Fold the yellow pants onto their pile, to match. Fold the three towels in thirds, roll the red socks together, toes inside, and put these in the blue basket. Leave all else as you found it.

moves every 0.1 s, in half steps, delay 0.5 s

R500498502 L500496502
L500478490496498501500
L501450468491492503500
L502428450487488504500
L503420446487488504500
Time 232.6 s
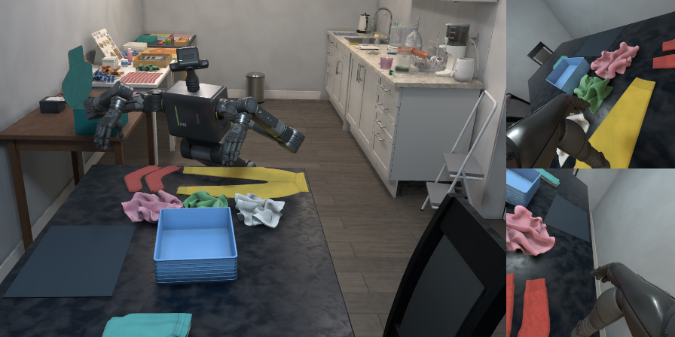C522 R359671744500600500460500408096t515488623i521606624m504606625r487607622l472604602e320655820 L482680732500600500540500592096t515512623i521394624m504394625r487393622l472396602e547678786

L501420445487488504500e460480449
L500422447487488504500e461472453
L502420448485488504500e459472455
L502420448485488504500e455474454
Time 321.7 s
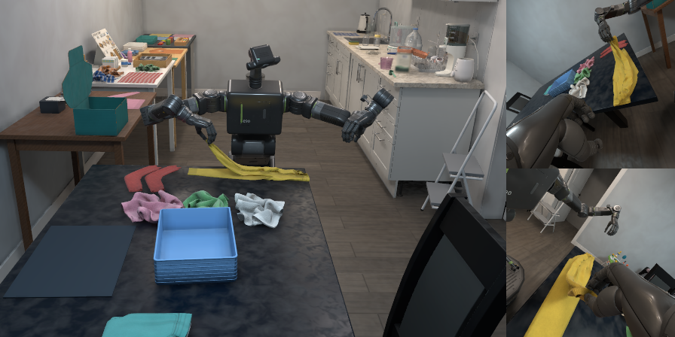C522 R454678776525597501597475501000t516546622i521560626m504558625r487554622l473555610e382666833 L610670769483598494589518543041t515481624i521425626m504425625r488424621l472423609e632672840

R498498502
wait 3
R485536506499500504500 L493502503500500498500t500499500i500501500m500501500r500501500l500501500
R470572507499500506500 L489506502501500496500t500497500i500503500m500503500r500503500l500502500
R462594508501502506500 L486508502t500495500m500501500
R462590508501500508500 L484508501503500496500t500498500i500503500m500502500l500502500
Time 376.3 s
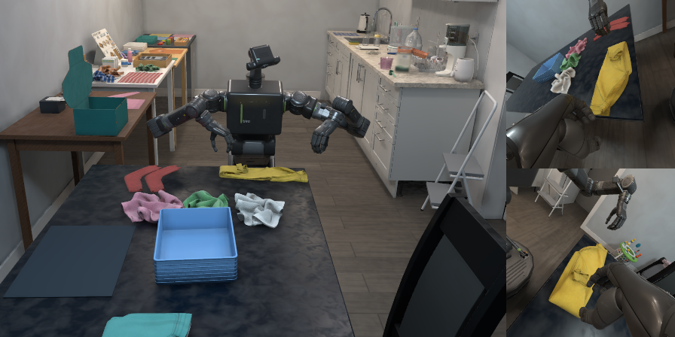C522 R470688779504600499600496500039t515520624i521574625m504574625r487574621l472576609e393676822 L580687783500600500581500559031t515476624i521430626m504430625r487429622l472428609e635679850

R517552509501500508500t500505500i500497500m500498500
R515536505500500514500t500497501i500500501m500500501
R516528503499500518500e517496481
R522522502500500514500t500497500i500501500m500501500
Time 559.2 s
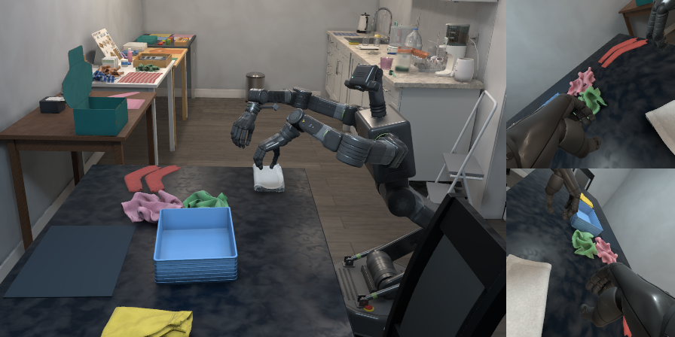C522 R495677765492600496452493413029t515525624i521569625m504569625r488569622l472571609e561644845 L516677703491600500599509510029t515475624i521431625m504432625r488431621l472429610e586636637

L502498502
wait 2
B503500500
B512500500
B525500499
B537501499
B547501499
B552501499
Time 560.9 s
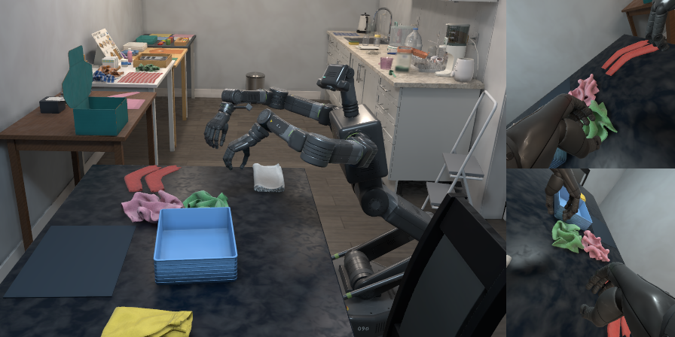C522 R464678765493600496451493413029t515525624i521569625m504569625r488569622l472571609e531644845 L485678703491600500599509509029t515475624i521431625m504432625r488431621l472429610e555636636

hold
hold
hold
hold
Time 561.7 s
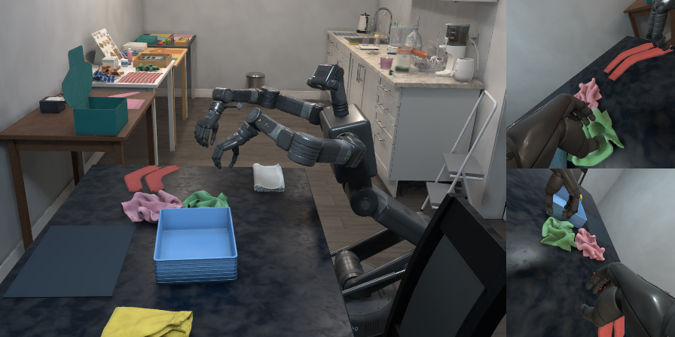C522 R456677765492600496451493413029t515525624i521569625m504569625r488569622l472571609e522644844 L476677703491600500599509509029t515475624i521431625m504432625r488431621l472429610e545636636

L506520503489524504500
L508526501487530504500
L508526501487530504500t500499500i500501500
L508526501485532504500
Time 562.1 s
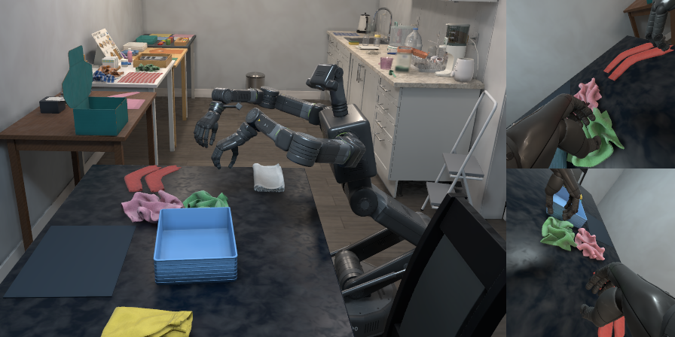C522 R456677765492600496451493413029t515525624i521569625m504569625r488569622l472571609e522644844 L476677703491600500599509509029t515475624i521431625m504432625r488431621l472429610e545636636

L506526501485532506500t501498500
L506526501487530506500t500499500
L508528503487530504500r500501500l500501500
L508526503485530504500m500501500e508506491
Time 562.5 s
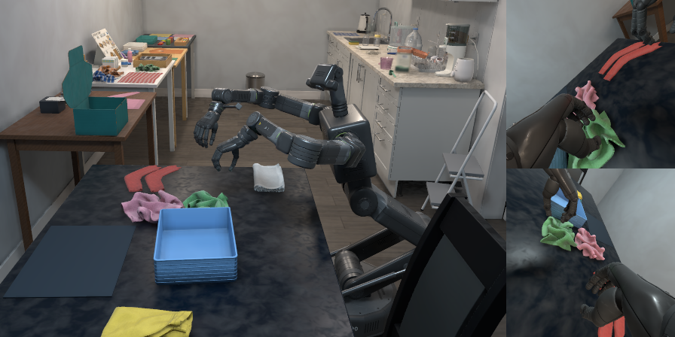C522 R455677765492600496451493413029t515525624i521569625m504569625r488569622l472571609e522644844 L477681703489599496599511496029t515475624i521431625m504432625r488431621l472429610e546638635

L508526501485530504500t500499500m501500500
L508526501487532504500t501500500m500501500
L508526501487530504500t500499500
L508526501487530506500t500501500i500501500
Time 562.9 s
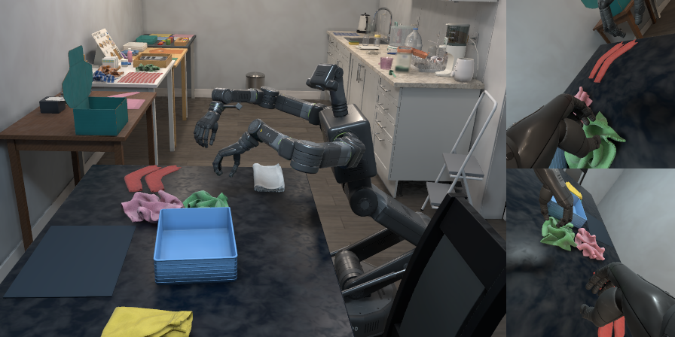C522 R456677765492600496451493413029t515525624i521569625m504569625r488569622l472571609e522644844 L478686703484598489596513474027t515474624i521432625m504432625r488431621l472429610e548641632

L506528501485530506500t499500500
L502536500487524504500t500501500
L498544498488516500500t500499500
L495550495488512500500t501500500
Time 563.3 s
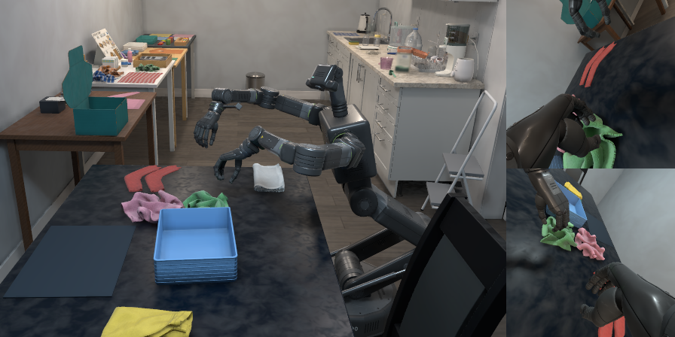C522 R456677765492600496451493413029t515525624i521569625m504569625r488569622l472571609e522644844 L478692703478596483587511452026t515473624i521432625m504432625r488432621l472430610e549643630

L493550495489512502500e489512506
L495550495489512502500
L497546495489510502500
L498530498492506501500t499500500
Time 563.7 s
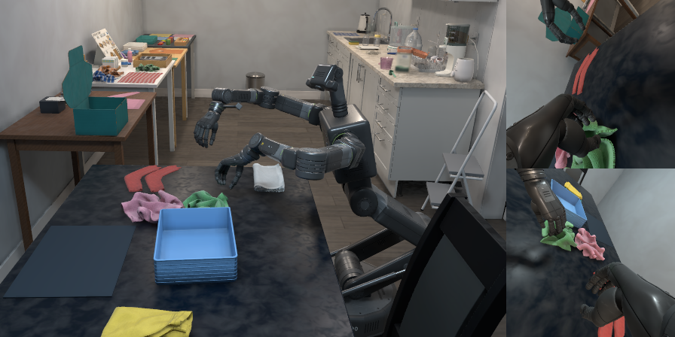C522 R456677765492600496451493413029t515525624i521569625m504569625r488569622l472571609e522644844 L479698703472594479576509435026t515473624i521433625m504433625r488432621l472430610e550646629

hold
hold
hold
hold
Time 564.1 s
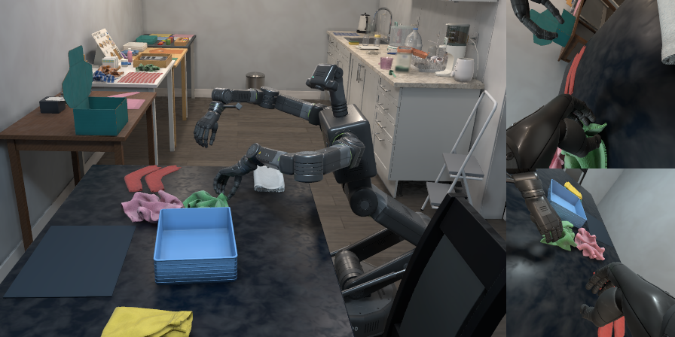C522 R456677765492600496451493413029t515525624i521569625m504569625r488569622l472571609e522644844 L477709701469592474570504429026t516473624i521433625m504433625r488432621l472430610e549649630

hold
L500496502
hold
hold
L502496500
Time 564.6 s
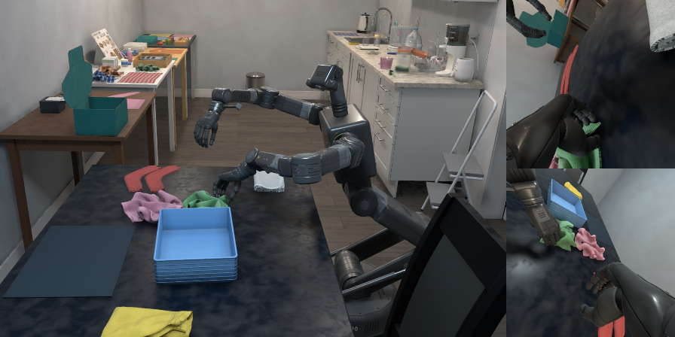C522 R456677765492600496451493413029t515525624i521569625m504569625r488569622l472571609e522644844 L477713701468591472568501427025t515473624i521433625m504433625r488432621l472430610e547650631

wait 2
Lt500498500i500501500r500505500l500505500
Lt501493498i500504499m500502499r500506500l500506500
Lt500498500i500501500m500501500r500503500l500503500
Lt501494498i500503499m500502499r500503500l500503500
Lt500502501i500500501m500501501r500499500l500500499
L502496500500502500500t500499500i500501500m501500500r500502500l500502500
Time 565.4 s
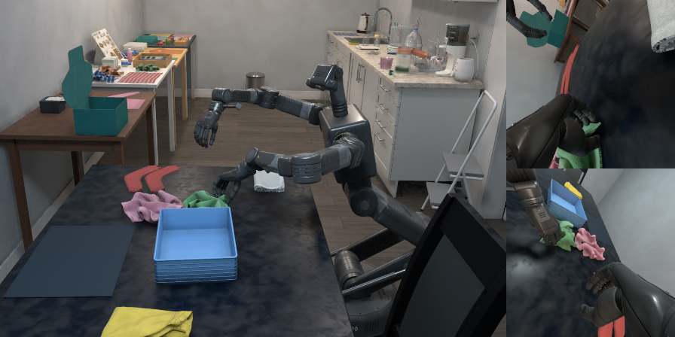C522 R456677765492600496451493413029t515525624i521569625m504569625r488569622l472571609e522644844 L477713701468591472568501427026t515473624i521433625m504433625r488432621l472430610e547650631

Lt500495499i500503499m500501500
Lt500498501i500503500m500504500l500501500
Lt500498501i500503501r500503500l500502500
Lt499499501i500502501m500504500
Lt500496500i500505500m500505500r500504500l500504500
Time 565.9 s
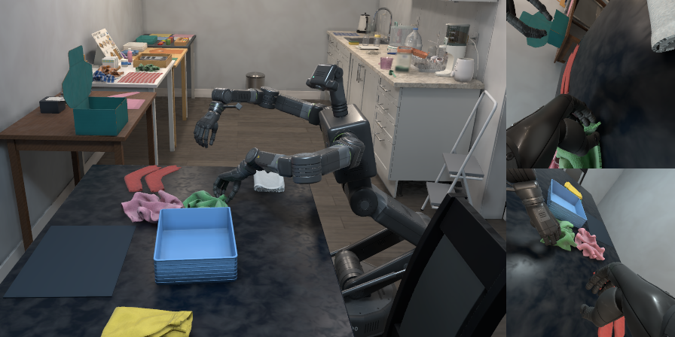C522 R456677765492600496451493413029t515525624i521569625m504569625r488569622l472571609e522644844 L477713701468591472568501427019t515469624i521436625m504435625r488437622l472436609e547650631

L504496503m500505500
Lt500496499i500503499m500501500r500504500l500505500
Lt501488496i500507498m500502499r500505500l500505500
Lt501483494i499509497m500503498
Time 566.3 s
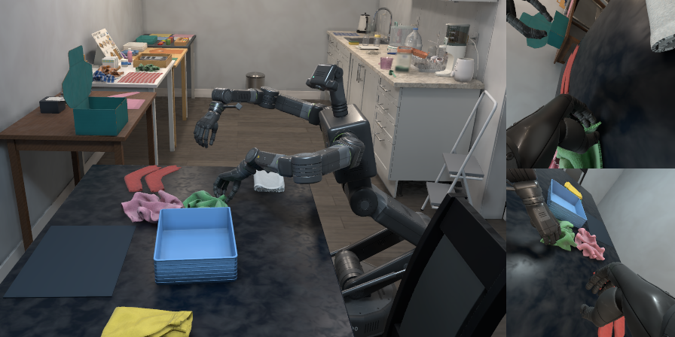C522 R456677765492600496451493413029t515525624i521569625m504569625r488569622l472571609e522644844 L477712701468591472567501426013t515467624i521439626m504438625r488440622l472438609e548650630

Lt502482493i499510496m500504498
Lt502482493i499511496
Lt502482493m500504499
Ll500501500
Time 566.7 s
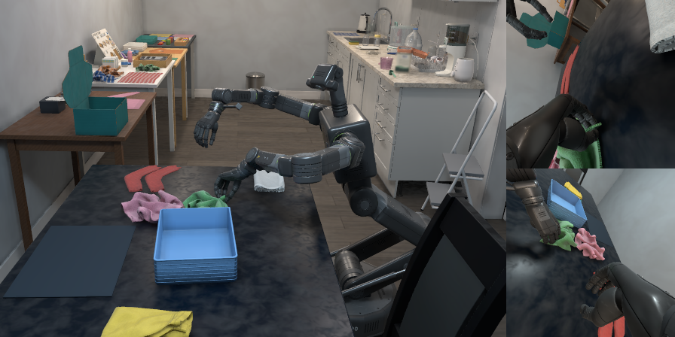C522 R456677765492600496451493413029t515525624i521569625m504569625r488569622l472571609e522644844 L477712701468591472567501426005t515462624i521444625m504442625r488444622l472442609e548650630

Lt502481492r500501500
Li499513495
hold
Lr500501500
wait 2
R500502486500498500500 L510488500508498499500
R501506472500494502500 L521478497514494500500
R500510464500492502500 L525470494518492499500
R500510464500494502500 L529472495519492497500
R498510465500494500500 L539478494519492495500
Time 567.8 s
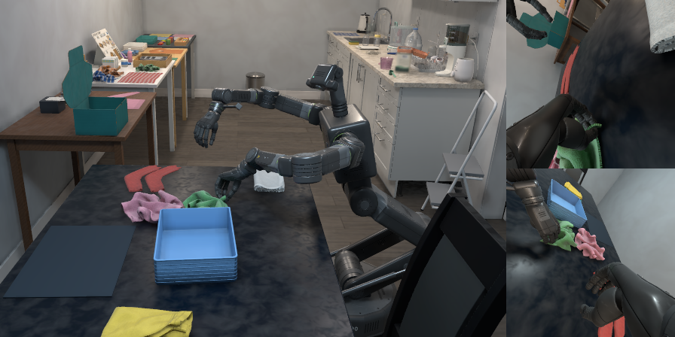C522 R456677765492600496451493413029t515525624i521569625m504569625r488569622l472571609e522644844 L477712701468591472567501426001t515460624i520444625m504444624r488449622l472446609e548650630

R498510465500494500500 L552486492519494495500
R498510465500494502500 L558490491519496493500
R500510464500494502500 L560492490519496493500
R500508465500492502500 L560492492519494493500
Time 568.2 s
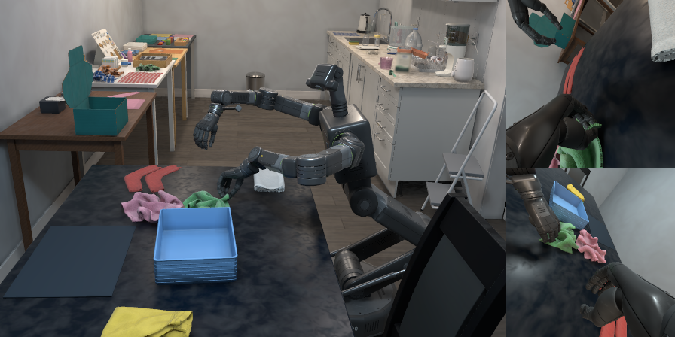C522 R455679760492600496454492411029t515525624i521569625m504569625r488569622l472571609e520645841 L480709701469593479570507429001t515460624i520443625m504444624r488449622l472446609e552650628

R499508467500492502500e489504468 L560492492519494493500
R500510465500494502500e491502468 L558492491519496493500
R499510467500494502500e491504468 L554492491517496493500
R499506480 L535494494511496496500
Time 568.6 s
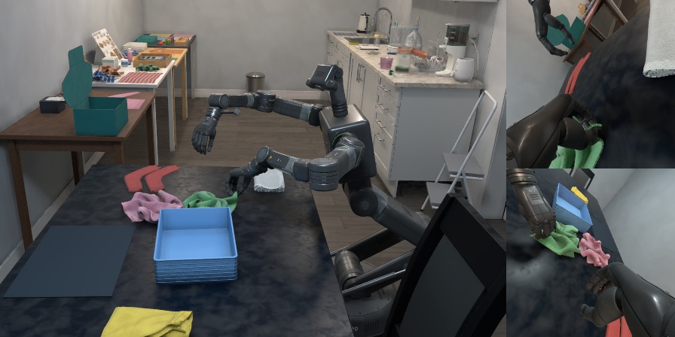C522 R454681753492600495458492410029t515525624i521569625m504569625r488569622l472571609e518647835 L489706699473596490573514433001t515460623i520443625m504444624r488449622l472446609e562652622

L516496499505498497500
Ll500501500
hold
hold
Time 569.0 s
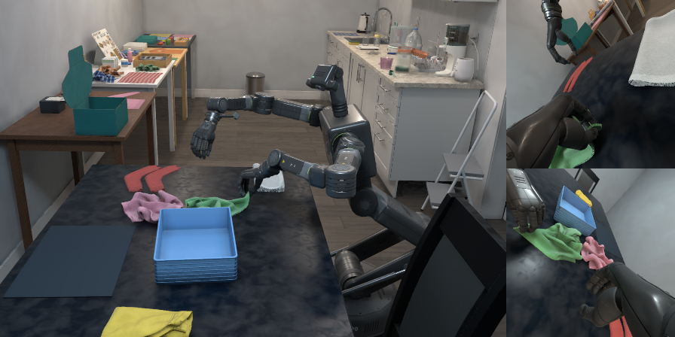C522 R454683745491599495462492408029t515525624i521569625m504569625r488569622l472571609e516647829 L501705698478597503576519438001t515459623i520443625m504444624r488449622l472446609e576656617

hold
hold
R503496505
hold
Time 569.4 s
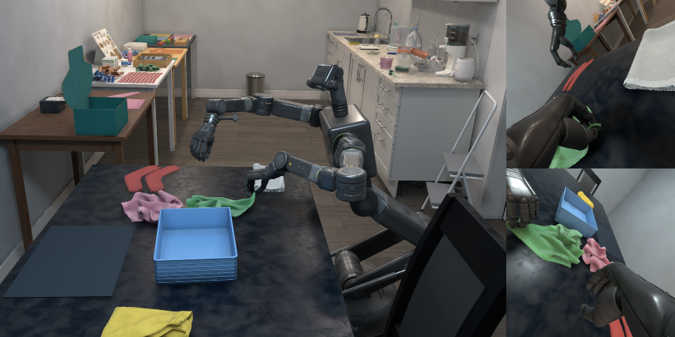C522 R453685742491599495464492407029t515525624i521569625m504569625r488569622l472571609e515648827 L506705697480598508578520440001t515459623i520443625m504444624r488449622l472446609e581657616

hold
L502498502
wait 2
L512500516501504492500
L521502530502508486500
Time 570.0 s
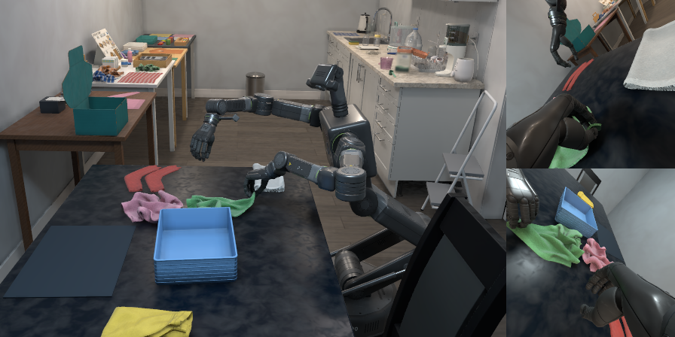C522 R454684743491599495464492407029t515525624i521569625m504569625r488569622l472571609e515648827 L506705697480598507578520440001t515459623i520443625m504444624r488449622l472447609e581657616

L524504538505510483500
L526504539505510481500
L526504539505510481500e466484509
L526502539505510481500
L524502538505510481500
L524504536505510483500
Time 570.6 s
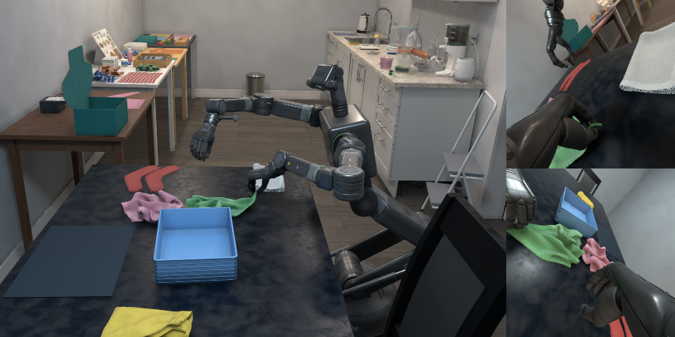C522 R454684743491599495464492407029t515525624i521569625m504569625r488569622l472571609e515648827 L508705699485598509577517439001t515459623i520443625m504444624r488449622l472447609e579656616

L516502525502506488500
hold
hold
hold
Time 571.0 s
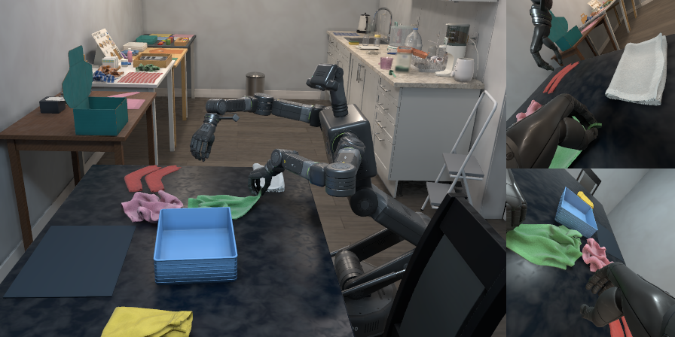C522 R454684743491599495464492407029t515525624i521569625m504569625r488569622l472571609e515648827 L513706707499599513574509434001t515460623i520443625m504444624r488449622l472447609e573654618

R510514473488500502500t500498500i500502500m500502500r500503500l500502500
R517530446477498504500t500497500l500503500
R522542429471498505500t500496500i500504500m500504500r500505500l500504500
R520538428470500507500t500498500i500502500m500502500r500502500l500502500
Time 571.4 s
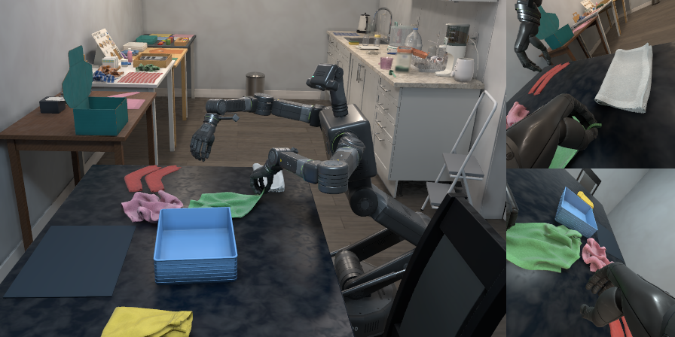C522 R454684743491599495464492407029t515525624i521569625m504569625r488569622l472571609e515648827 L516707712508599515572504431001t515460623i520443625m504444624r488449622l472447609e568653620

R522538429470500507500t500496500i500504500m500505500r500504500l500504500e496548487
R522540429470498507500t500498500i500502500m500502500r500501500l500502500e497550483
R519540430470498507500t500495500i500505500m500505500r500505500l500505500e498556477
R519542434473498506500e500560474
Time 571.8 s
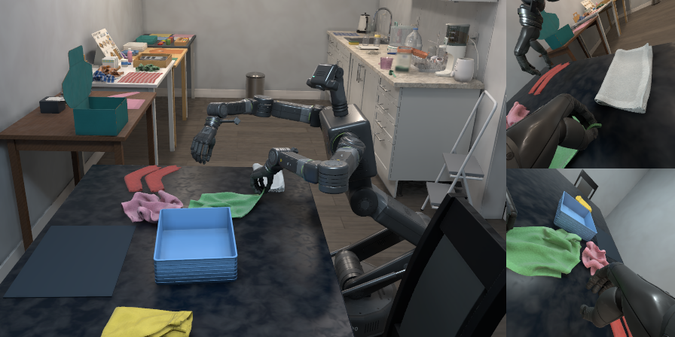C522 R455687737490599488465485408032t515524624i521570625m504570625r488571622l472573609e515652827 L516707712508599515572504431001t515460623i520443625m504444624r488449622l472447609e568653620

R514536454481500503500r500503500
R508534475
R502532490
R501528492
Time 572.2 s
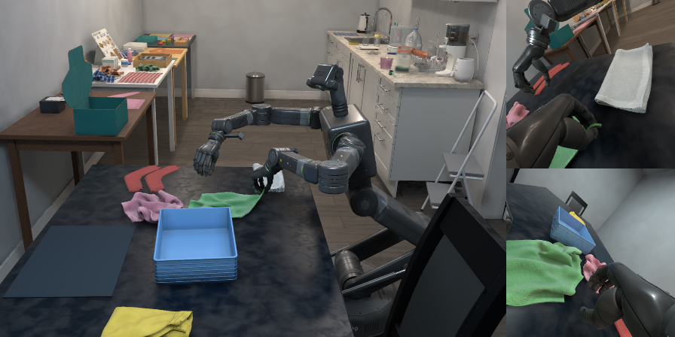C522 R459695722485594468467465412039t515520624i521574625m504575625r487575622l472577609e514661825 L516707712508599515572504431001t515460623i520443625m504444624r488449622l472447609e568653620

R503518496
hold
R502498502
hold
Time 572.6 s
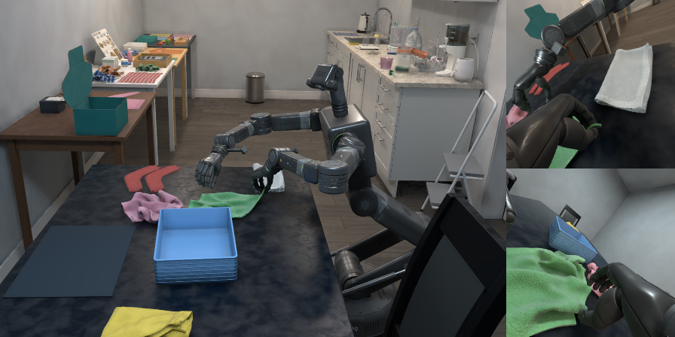C522 R461703711484588456468453418046t514517624i521578625m504578626r487578622l472580609e514670820 L516707712508599515572504431001t515460623i520443625m504444624r488449622l472447609e568653620

hold
R501504492504500499500
R500510486511500498500
R500510488
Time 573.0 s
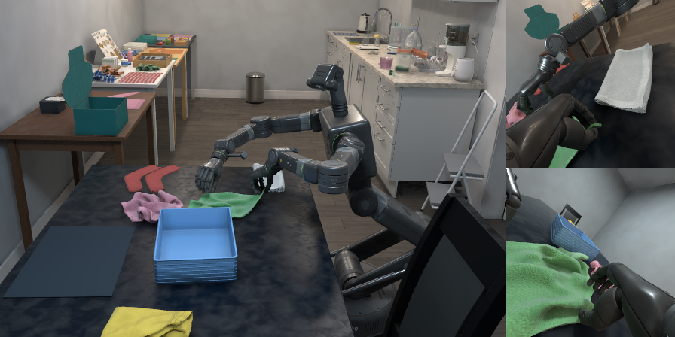C522 R461708710484588456468453418046t514516624i521578625m504578626r487578622l472580609e514673819 L516707712508599515572504431001t515460623i520443625m504444624r488449622l472447609e568653620

R500506498
R504502515
R503500529
R502498537
R502498537t501498500e503498529
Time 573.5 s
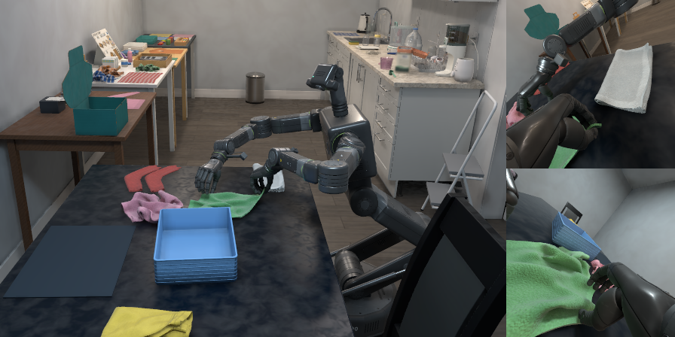C522 R461709708484590459467456416046t514516624i521578625m504578626r487578622l472580609e514673816 L516707712508599515572504431001t515460623i520443625m504444624r488449622l472447609e568653620

R504498535
R504498535
R504498537t500497500
R503496533502498500500t500501500i500497500m500497500r500497500l500498500
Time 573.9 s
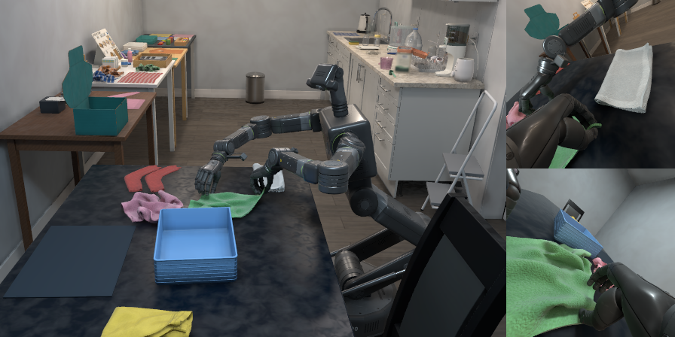C522 R461710710484590460467457416045t515517624i521578625m504578626r487578622l472580609e514673818 L516707712508599515572504431001t515460623i520443625m504444624r488449622l472447609e568653620

R504484523514494502500t500504500i500498500m500498500r500494500l500494500
R507470509526492502500t500513498i500494499m501496499
R506456503532490503500t501521496i500490498m501495498r500495500l500495500
R506458503532490503500t501520495i499489498m500494498r500497500l500496500
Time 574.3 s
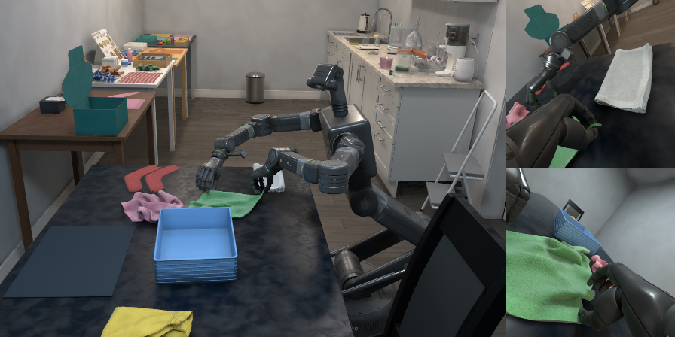C522 R461710717484590460467457416046t516517624i521578625m504578626r487578622l472580609e515672824 L516707712508599515572504431001t515460623i520443625m504444624r488449622l472447609e568653620

R504474503520492503500t499495502i500501501m500499501l500499500
R504488503t499491503i500504501m500502501l500499500
Rt499487503i500504501m500499501
Rt500495501
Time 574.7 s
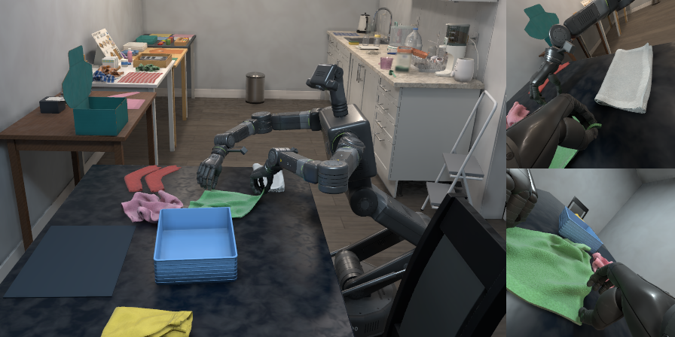C522 R462708722485593468471464411039t516521624i521575625m504575625r487573622l472575609e515669826 L516707712508599515572504431001t515460623i520443625m504444624r488449622l472447609e568653620

hold
R504500503502498500500i500501500m500501500
R507504507506488499500t500505499i500499500m499500500
R508510513510478500500t500501500m500499500
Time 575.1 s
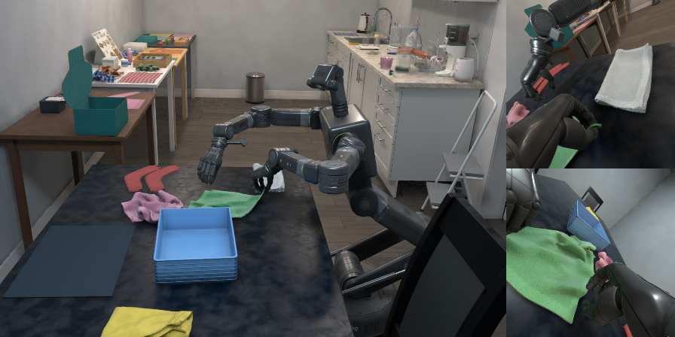C522 R462703723484597481476478406027t515529623i521570625m504572625r488570622l472573609e513661822 L516707712508599515572504431001t515460623i520443625m504444624r488449622l472447609e568653620

R510514516512474500500t500503499i500499500m500499500
R510516516514474500500t500498500i500501500
R512514514514474498500t500500501r500499500l500499500
R510514514512478498500t500504500i500498500m500499500
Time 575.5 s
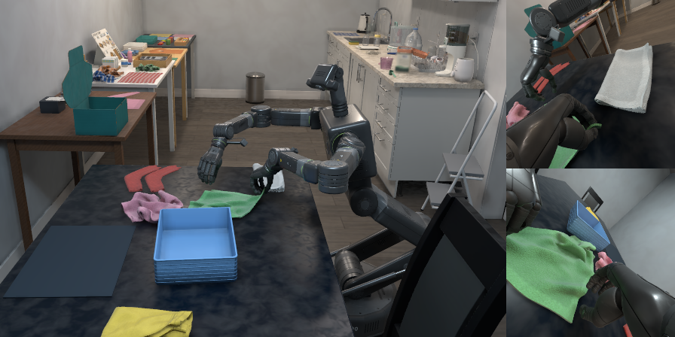C522 R462703723484597481476478405032t515524624i521571625m504570625r488570622l472572609e513661822 L516707712508599515572504431001t515460623i520443625m504444624r488449622l472447609e568653620

R507516509508488499500t501509498i500495499m500498499
R503520505t500498500i500498500m500499500
R502522502
R502520502500500500500
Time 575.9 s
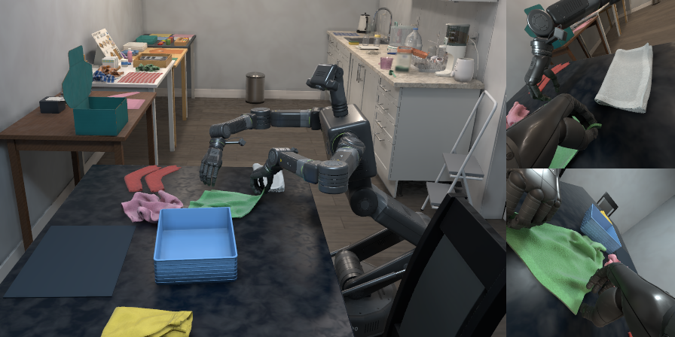C522 R464706726487598487492486401028t515527624i521570625m504570625r488570622l472572609e513663820 L516707712508599515572504431001t515460623i520443625m504444624r488449622l472447609e568653620

hold
hold
hold
R502498502
